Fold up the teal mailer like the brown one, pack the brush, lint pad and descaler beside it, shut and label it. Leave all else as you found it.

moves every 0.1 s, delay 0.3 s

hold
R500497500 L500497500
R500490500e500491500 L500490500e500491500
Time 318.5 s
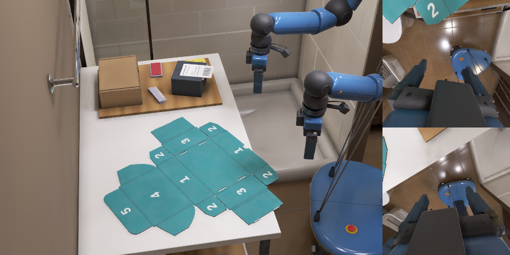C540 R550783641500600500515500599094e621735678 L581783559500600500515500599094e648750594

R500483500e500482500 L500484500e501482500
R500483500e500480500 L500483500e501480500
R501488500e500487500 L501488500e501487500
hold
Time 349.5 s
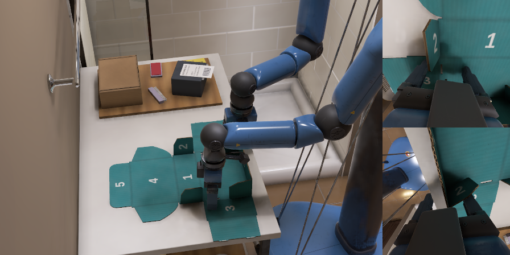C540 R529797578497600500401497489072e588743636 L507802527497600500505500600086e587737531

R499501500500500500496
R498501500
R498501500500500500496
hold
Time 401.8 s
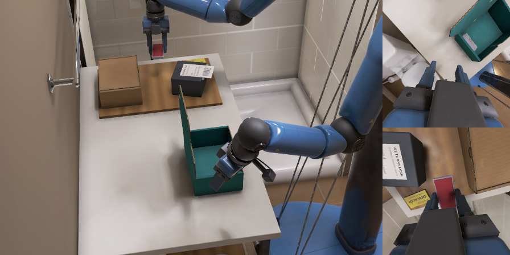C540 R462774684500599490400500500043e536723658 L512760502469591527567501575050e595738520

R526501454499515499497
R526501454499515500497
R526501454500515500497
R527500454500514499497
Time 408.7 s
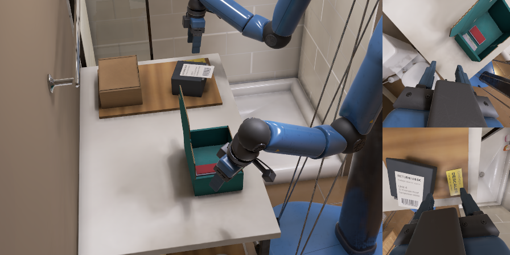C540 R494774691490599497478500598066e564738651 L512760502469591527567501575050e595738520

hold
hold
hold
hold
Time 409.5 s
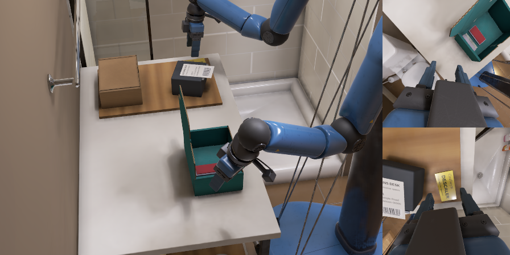C540 R493782697490599498478500598066e563737653 L512760502469591527567501575050e595738520

R501510500
R503520500
R503524500
R501524500
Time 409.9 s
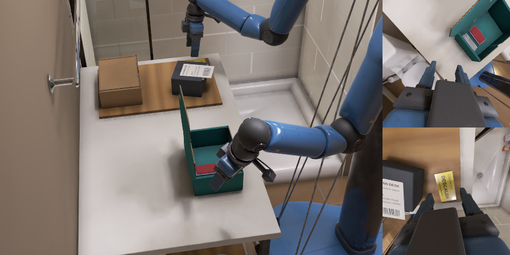C540 R492783697490599498478500598066e563737653 L512760502469591527567501575050e595738520

R501525500
R501523500
R500513500
R500503500
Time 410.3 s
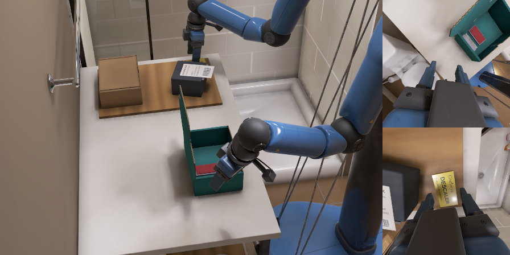C540 R493793698490599498478500598066e564738653 L512760502469591527567501575050e595738520

hold
R500500499500500500497
hold
hold
hold
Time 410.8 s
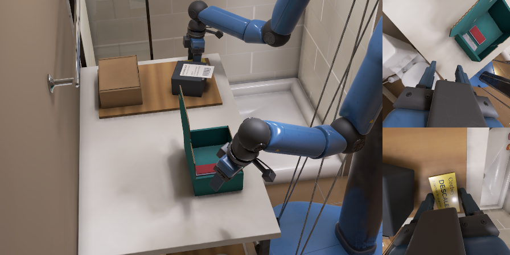C540 R493799698490599498478500598066e565738652 L512760502469591527567501575050e595738520

hold
R501499500500500500497
hold
R500500500500500500497
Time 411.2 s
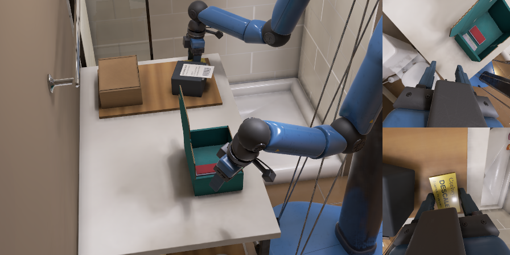C540 R493799697490599498478500598063e565738652 L512760502469591527567501575050e595738520

hold
R500500500500500500497
hold
R501500500500500500497
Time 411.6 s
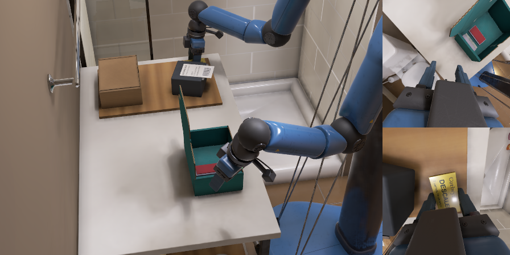C540 R493799697490599498478500598057e565738652 L512760502469591527567501575050e595738520

hold
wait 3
R500477500
R500453500
R500445497
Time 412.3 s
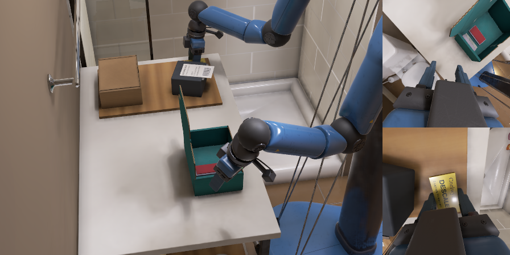C540 R493799697490599498478500598054e565738652 L512760502469591527567501575050e595738520

R501450490
R502466473
R504484456499501500500
R505495448
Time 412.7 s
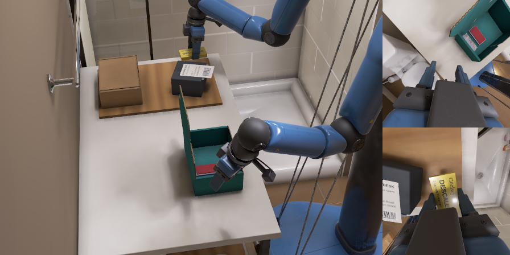C540 R494783697490599498478499598054e564738653 L512760502469591527567501575050e595738520

R505498446
R505499446500501500500
R505500447
R506500447
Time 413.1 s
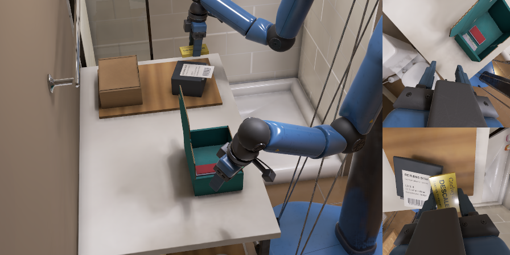C540 R495774680490599498479500598054e569740646 L512760502469591527567501575050e595738520

R505500446499501500500
R505500446
R505500446
R505500446499501500500
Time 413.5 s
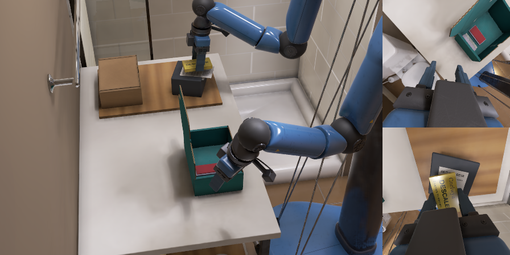C540 R498774657490599499480499598054e577742639 L512760502469591527567501575050e595738520

R505499446
R505500446
R505502446
R505503446499501500500
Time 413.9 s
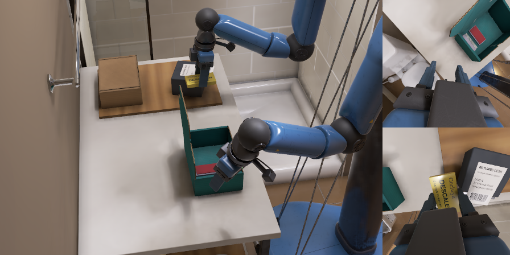C540 R501774633490599499482499598054e582742636 L512760502469591527567501575050e595738520

R505503446
R504503446
R504504446499501500500
R505504446
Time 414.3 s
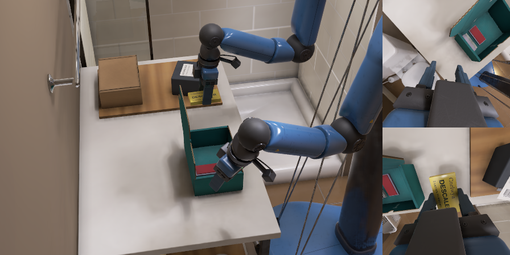C540 R503775612490599499482499598054e581742634 L512760502469591527567501575050e595738520

R504505447
R501516455
R497529464499501500500
R492540479
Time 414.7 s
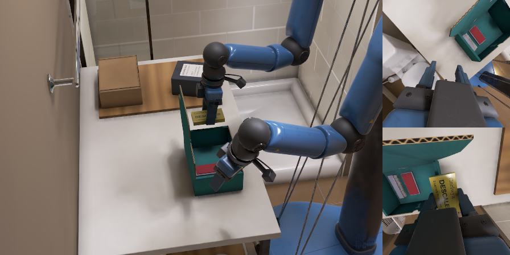C540 R506777585490599499484499599054e576741628 L512760502469591527567501575050e595738520

R489546492
R492539499
R497525500
R500512500
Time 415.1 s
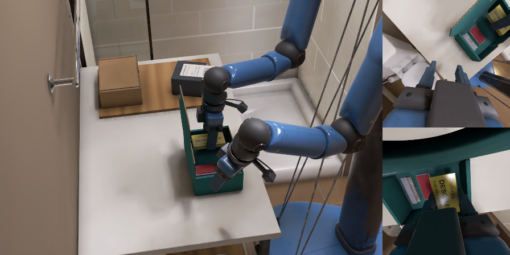C540 R505789570490599499485499599054e571740622 L512760502469591527567501575050e595738520

R500504500
R500500500
hold
hold
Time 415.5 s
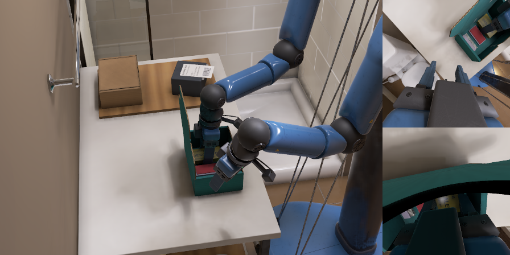C540 R503801570490599498485500599054e571740622 L512760502469591527567501575050e595738520

hold
R500500500500500500507
hold
hold
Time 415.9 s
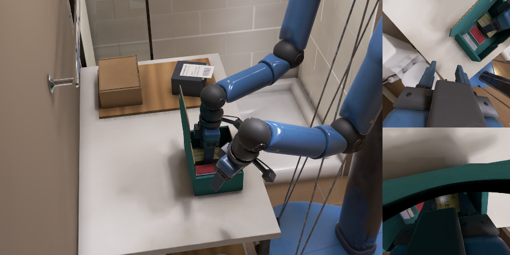C540 R503801570490599498485500599054e571740622 L512760502469591527567501575050e595738520

hold
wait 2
R501487501
R504465501
R507451502500499501500
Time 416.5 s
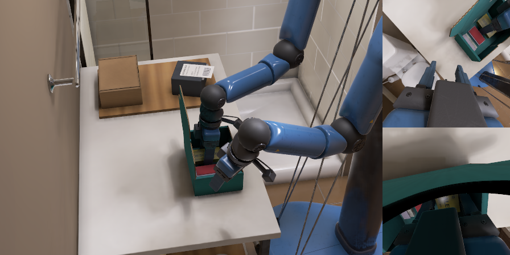C540 R503801570490599498485500599061e570740622 L512760502469591527567501575050e595738520

R510449505500497502500
R508456514498490504497
R503468526495480508500
R500479534494474512500
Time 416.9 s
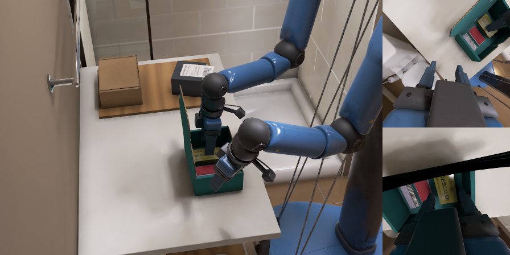C540 R504788570489599498484500599061e572740622 L512760502469591527567501575050e595738520

R498485537494471513500
R496487536493470513500
R494488532493471513500
R491488525494471513500 L496499501501506502500
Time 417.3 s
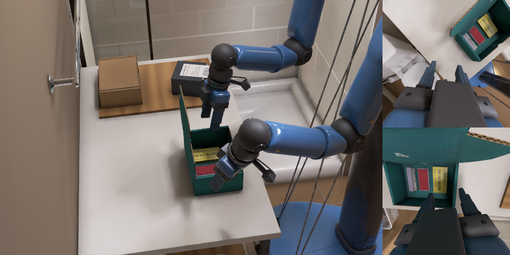C540 R506773580479597487459503591061e581742631 L512760502469591527567501575050e595738520

R487488518495470511497 L490498504503516506500
R482488513495469510500 L486497506504523509500
R480489510495469510497 L485497507504525511500
R480489509496469510500 L485496508504525511500
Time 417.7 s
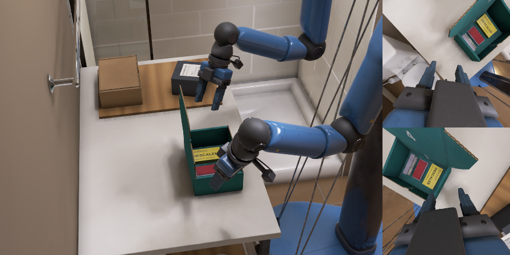C540 R503767594472589465422500563058e591743637 L511760502469591528569501572050e594738520

R481488509496470510500 L486496508504525510500
R478491505496472509500 L485499511504523510500
R472497497497476507500 L482505516504519509500
R475500493498484505500 L485507515502513506500
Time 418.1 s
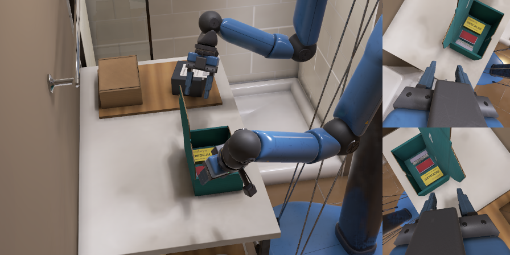C540 R495762599480582446403490520052e581742636 L505759505469584545590510542050e589736516

R488500496499493502497 L492503507
R498499499500499500497
R502499500500501500497
R502499500500500501497
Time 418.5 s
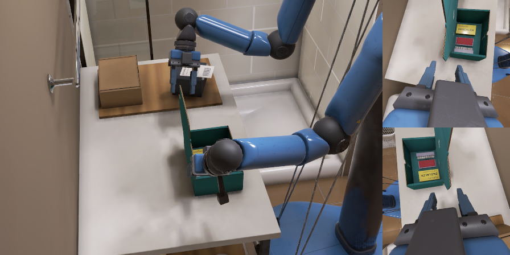C540 R484760599493577437403479486052e565740636 L498760511474578558597521515050e582732513

L501500500
hold
hold
hold
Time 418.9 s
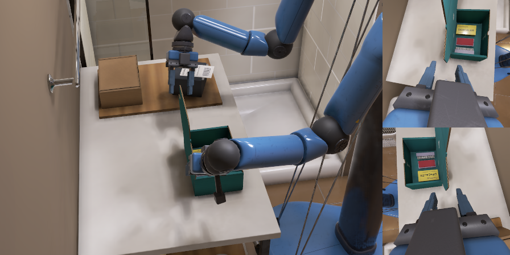C540 R484760599493577437403479485049e564739636 L497760511474577558597521515050e582732513

hold
hold
hold
hold
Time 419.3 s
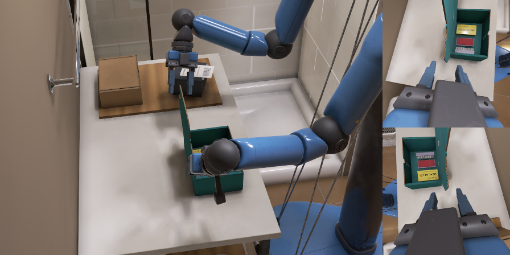C540 R484760599493577437403479485049e564739636 L497760511474578558597521515050e582732513

R501500500
hold
hold
hold
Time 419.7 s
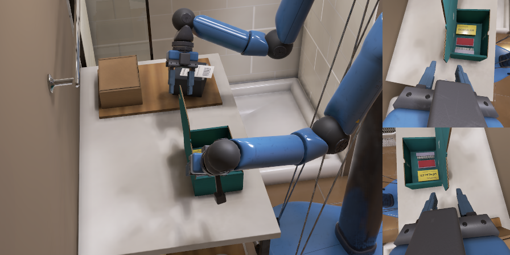C540 R484760599493577437403479485049e564739636 L497760511474578558597521515050e582732513

R501505493500501500500 L498505508501501500500
R501511486 L496510516
R502513484 L496512519
R503511485500500499485 L499512518500500499484
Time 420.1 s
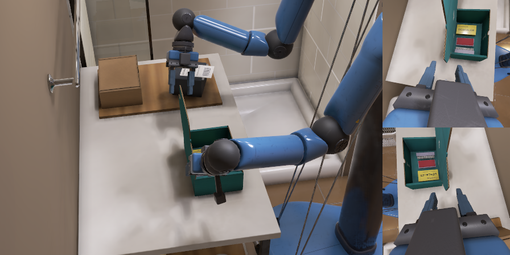C540 R484760598493577437403479485049e564739636 L497760512474577558597521515050e582732513

R507507491500500497500 L505508511500500497500
R511502498501500495500 L509502504500500495500
R508500501 L507500501
R503500501500500499500 L503500500
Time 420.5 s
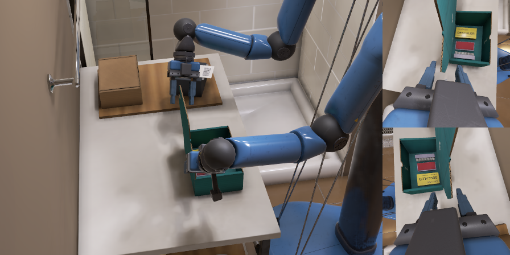C540 R485766592494577437403480486049e566740634 L496766520476577559597519514050e582733516

hold
R500500500500500500466 L500499500500500500466
hold
hold
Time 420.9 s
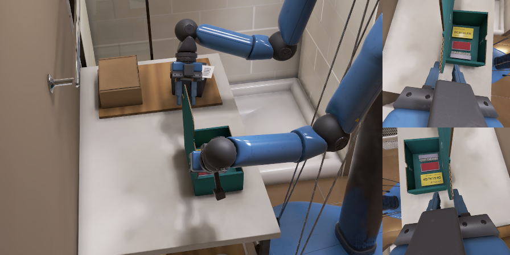C540 R488766592497578437402484486034e567740634 L498766520479578559598516514034e583733517

hold
R500499500
hold
hold
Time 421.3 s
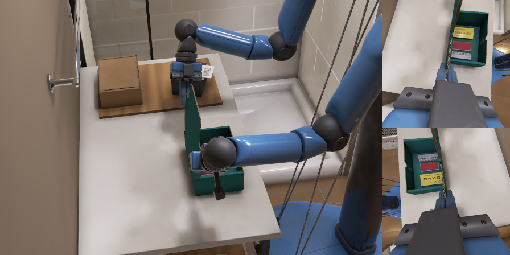C540 R488766592497578438402484486006e567740634 L498766520479578559598516514006e583733517

R505500500498510500500 L505501501502489501500
R510501500496521501500 L509502503504479502500
R513501499495525502500 L513502504504476503500
R513502497495525501500 L512502505504475502500
R511502496495525501500 L510502506505475502500
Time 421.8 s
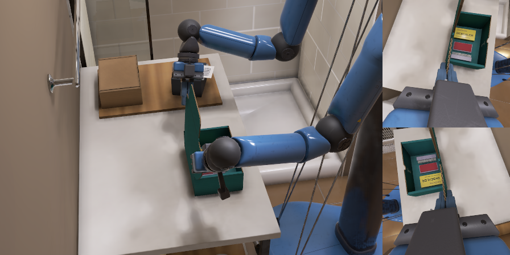C540 R489766592490577437401484496006e570741635 L499766520472577557595516525006e586735518

R510502496495524501500 L508503507505476502500
R509503495495524501500 L507503509505476502500
R509503494495524501500 L508503510504475503500
R510503493495524502500 L508503510504476503500
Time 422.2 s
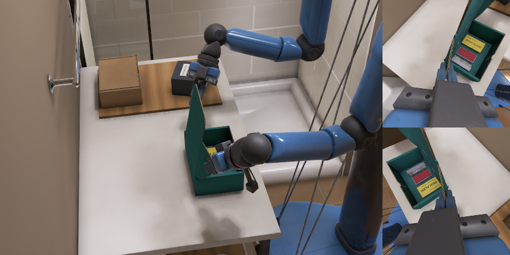C540 R494767591468573439406484530006e590743636 L504767522452573549581517556006e603741525

R510503493495524502500 L508504510505476503500
R509503493494524502500 L506504510506476504500
R507503492494523502500 L505504510506477504500
R506503491494522503500 L504504510505478504500
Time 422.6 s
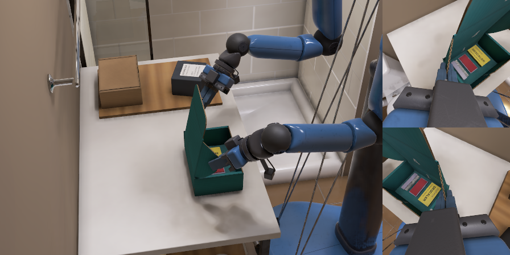C540 R498768589443567452427486567006e605741641 L508768526432567529550514585006e620743533

R506504491493522503500 L504504510505478504500
R505503490493522503500 L504504510506478504500
R504503490493521502500 L503504510506479504500
R504504491492520504500 L502505510506481506500
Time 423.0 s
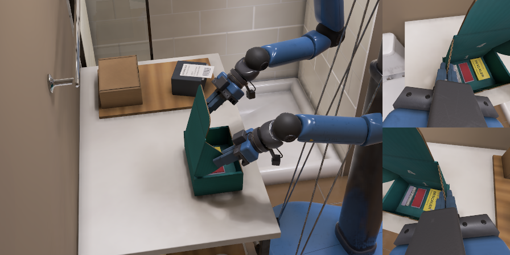C540 R502769586428561467452490587006e609739651 L510769529421561510520510597006e634741535

R505506493492518507500 L503507509506483509500
R505507495494513510500 L504508507504487512500
R505509499497506512500 L505510503500494513500
R506510501498500514500 L506511501497500514500
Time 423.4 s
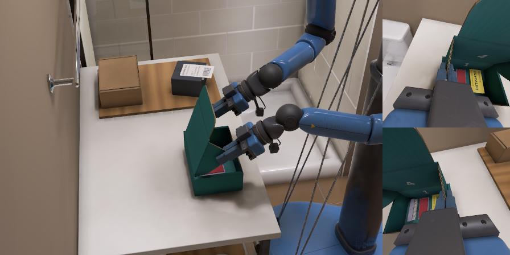C540 R504771582417554486483499599006e602740654 L511770533417554489488501599006e639740531

R506510502499498515500 L507511500497502514500
R505509502500498513500 L506510500497502513500
R503509502500498512500 L504510500497502511500
R502508502500498511500 L503509500497502510500
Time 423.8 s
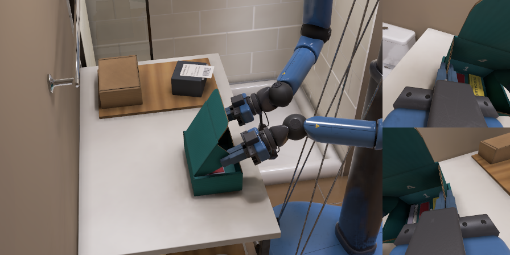C540 R507775581406534492493504600006e598740655 L514775535408534480478496597006e643739527

R502507501500498510500 L502509500497502510500
R502505500500499507500 L502506500498502506500
hold
L500500500500500500500
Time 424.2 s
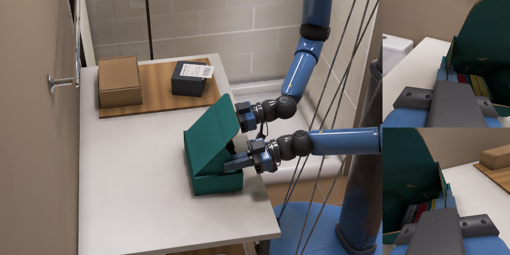C540 R508779582402516488489503599006e598740656 L515779535403516482482497598006e644739526

R500499500 L500500500
hold
hold
hold
hold
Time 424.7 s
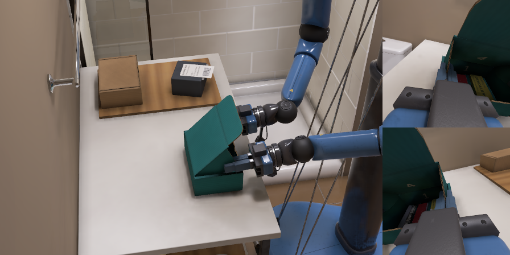C540 R509780582401512488488502599006e597740656 L516780535402512484483498599006e644739527

hold
hold
L500500500500500500518
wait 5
L510497499500498498500
